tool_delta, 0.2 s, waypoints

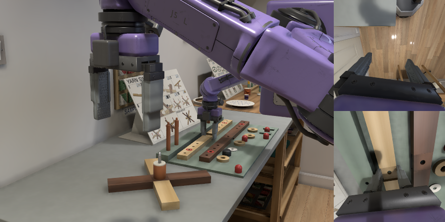R 183 467 1446, 0 100 0, 89 0 -46, 40. L -62 136 515, 0 100 0, 78 0 -62, 94. Base. Camera 490, 0 24 97, 100 0 0

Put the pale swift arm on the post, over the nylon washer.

R500500500500500500461 L500500500 B500500500
